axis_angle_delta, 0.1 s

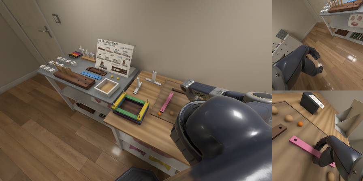R 194 -621 25, -1 0 -100, -88 -47 1, 32, tips 15 23 124, 24 70 125, 7 70 125, -10 40 66, -21 39 60. L 386 409 251, 0 0 -100, -99 -17 0, 32, tips 15 -23 124, 23 -70 125, 7 -70 125, -10 -40 66, -22 -39 59. Base. Head -34 46. Camera 98 -46 651, 57 -39 -72, -56 -83 0

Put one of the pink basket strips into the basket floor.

right position: -0.1 -0.1 -0.5; thumb: 0.0 0.0 0.0; index: 0.0 0.1 0.0; middle: 0.0 0.0 0.0; ring: 0.0 0.0 -0.1; little: 0.0 0.0 0.0
left position: 0.0 0.0 0.0; gripper: 3.2; thumb: 0.0 0.0 0.0; index: 0.0 0.0 0.0; middle: 0.0 0.0 0.0; ring: 0.0 0.0 0.0; little: 0.1 0.0 -0.1
base: 0.0 0.0 0.0
